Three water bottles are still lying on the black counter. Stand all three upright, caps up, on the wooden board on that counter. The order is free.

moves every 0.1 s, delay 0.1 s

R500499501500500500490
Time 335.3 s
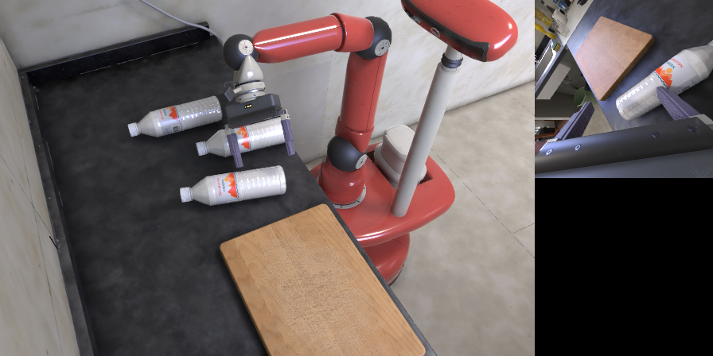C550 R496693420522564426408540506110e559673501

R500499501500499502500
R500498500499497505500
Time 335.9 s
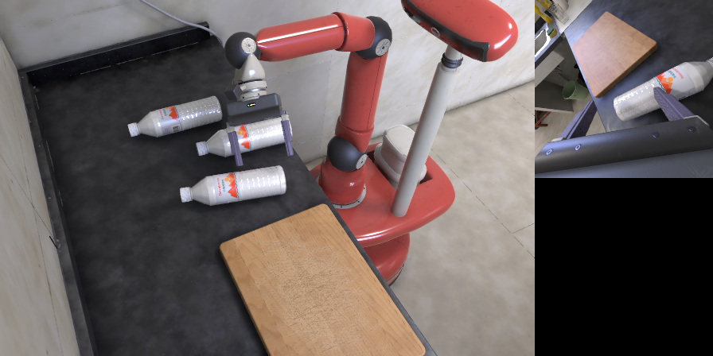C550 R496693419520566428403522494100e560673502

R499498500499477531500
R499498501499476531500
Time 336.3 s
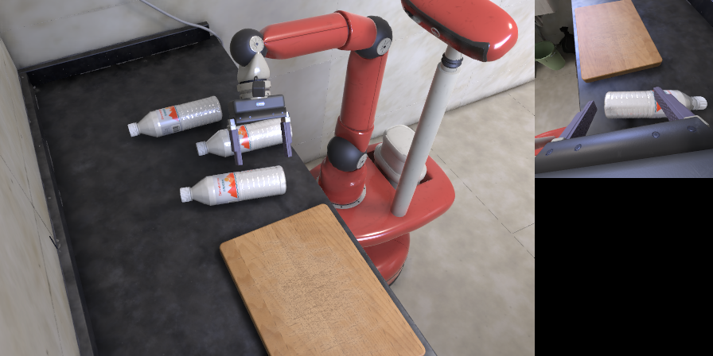C550 R495692419513572432410480462100e560673502

R499498500501475529500
R499498500502474529500
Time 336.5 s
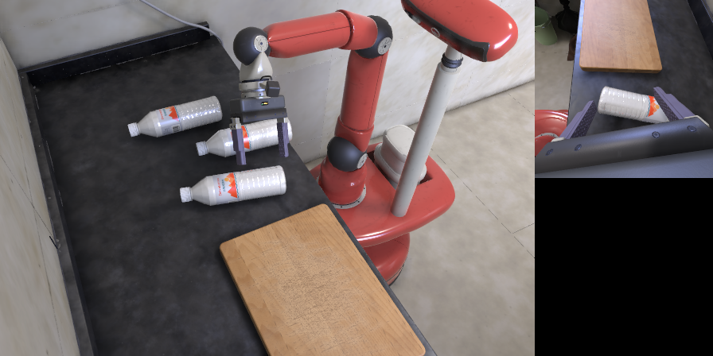C550 R495692419509575434424463447100e560673503

R499498500503473529500
R499498501503473528500
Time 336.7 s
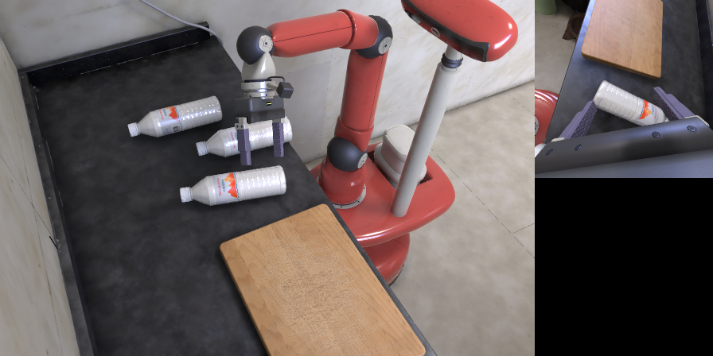C550 R495692419505578437444450434100e560673503

R499499501504473527500
R499499501505472527500
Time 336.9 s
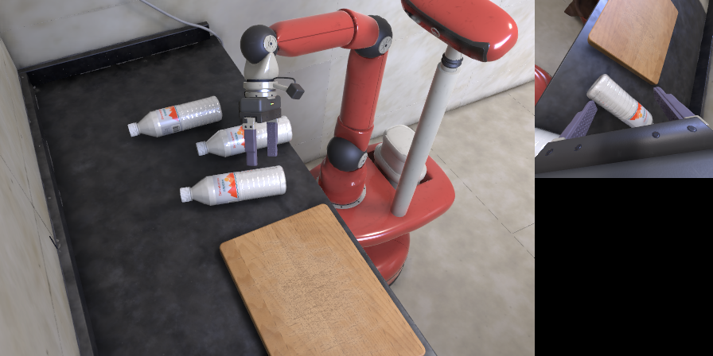C550 R495691419502580440468443424100e560673503

R498498500506471527500
R498498500506472526500
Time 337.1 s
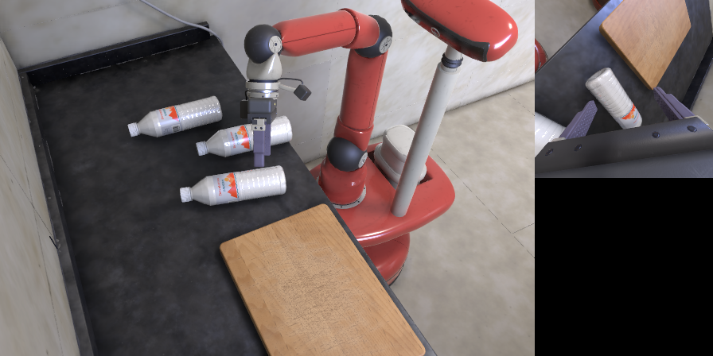C550 R495691419498582443496443418100e560673503

R498498500507471525500
R499498500508471524500
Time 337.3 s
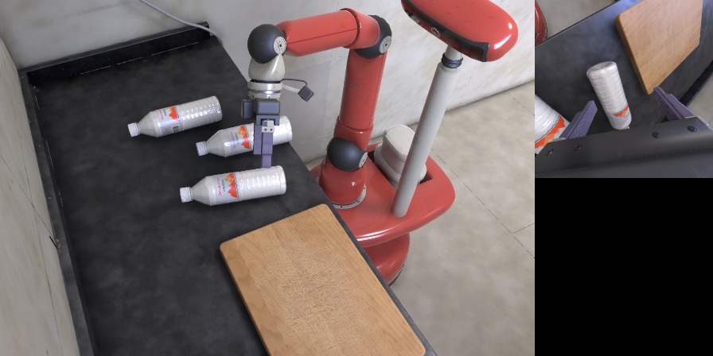C550 R494691418494584446522448418100e560673503

R499498500508470524500
R499498500509470523500
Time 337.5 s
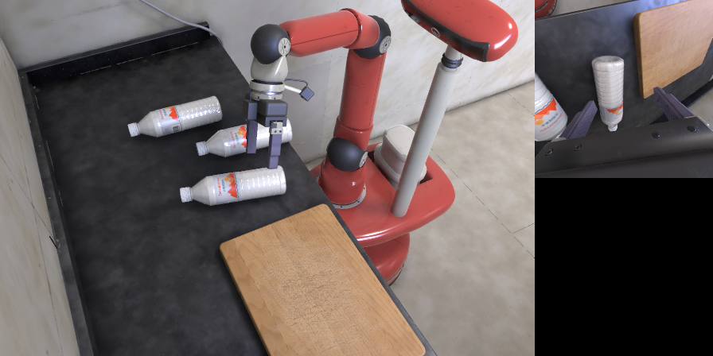C550 R494691418491586449548459422100e559673503

R499498501510470523500
R499499500511470522500
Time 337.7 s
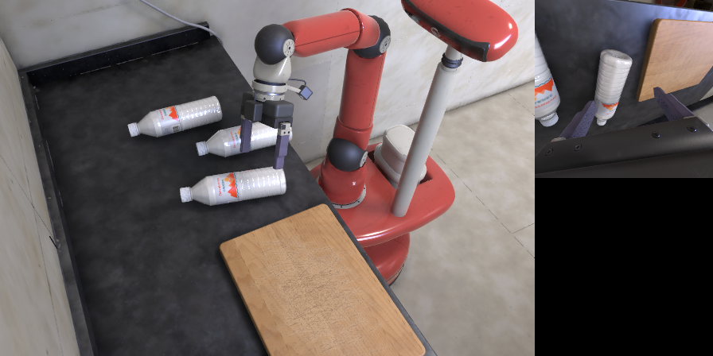C550 R494690418487587452569473433100e559673503

R499498501511469521500
R499498500511469520500
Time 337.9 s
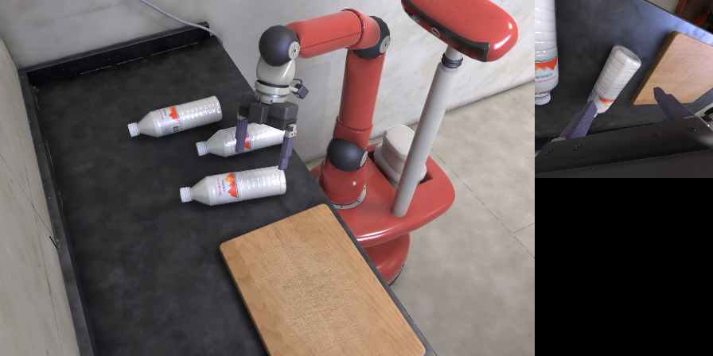C550 R493690418483588456585490448100e558673502

R498498500512469520500
R499498500513469520500
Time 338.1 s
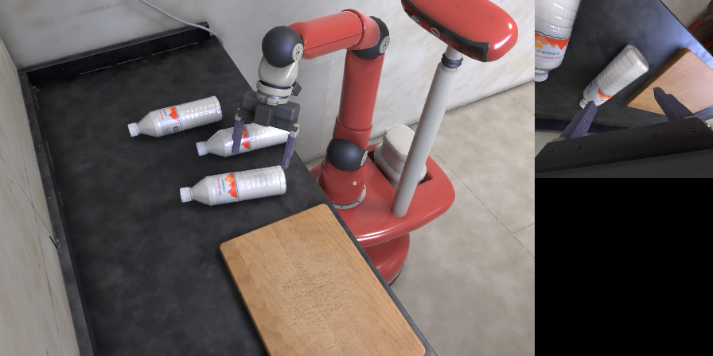C550 R493690418480589459595506468100e558673502

R498498500514469519500
R499499500515468518500
